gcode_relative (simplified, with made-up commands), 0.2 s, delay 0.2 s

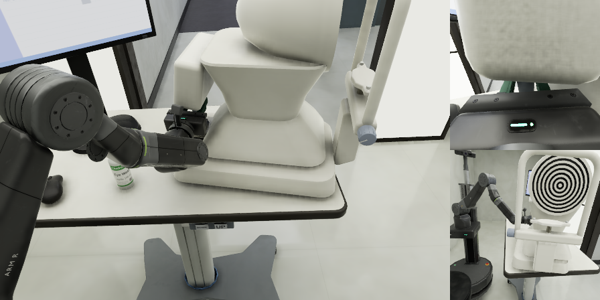R 384 723 164, 24 96 14, 97 -25 0, 38. Camera 498 -89 627, -4 78 -63, 100 1 -6

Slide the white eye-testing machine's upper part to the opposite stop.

G91 G1 X-3.9 Y-19.3 Z0.2 A0.0 B0.0 C0.0 S0.0
